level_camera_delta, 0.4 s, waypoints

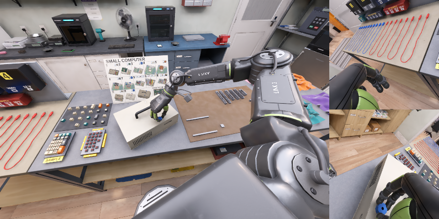R -24 459 354, 0 100 -1, -87 0 -50, 10, tips 13 32 123, 24 57 125, 3 56 124, -10 42 57, -22 42 51. L -565 352 -11, 0 100 0, 89 0 -46, 39, tips 15 -20 124, 23 -74 126, 6 -74 125, -10 -40 66, -21 -39 60. Base. Head -28 48. Camera 571, 0 74 67, 100 0 0

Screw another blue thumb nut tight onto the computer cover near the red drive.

R499499501500505500490t507526490i497487495m502487493r500501499l501499500 L500500501500500500501t500500500m500500500r500499499l500500499 B500500500
